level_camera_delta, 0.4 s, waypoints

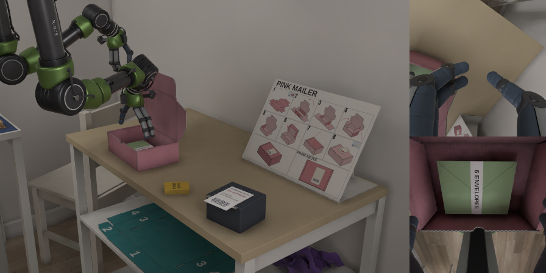R -239 579 1628, 1 100 0, 64 0 -77, 126, tips 0 -91 135, 12 90 136, -12 90 136. L -303 419 1885, 20 97 14, 48 -22 85, 25, tips 0 22 145, 12 -20 147, -12 -21 147. Base. Camera 1481, 0 35 94, 100 0 0

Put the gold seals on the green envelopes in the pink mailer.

R528485439500509500500t500511508i500486509m500486509 L500500500500500500501t500500500i500500500m500500500 B500500500
